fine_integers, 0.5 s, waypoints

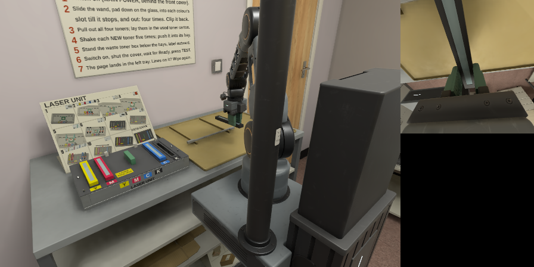R 392 -194 120, 0 -1 -100, 2 -100 1, 25. Base. Camera -308 491 495, 75 -52 -40, -59 -81 -4
39216,-19417,12031,31309,332,-40,2498,0,0,0

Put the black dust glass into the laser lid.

41263,480,12021,31418,193,-67,1765,-4,0,2
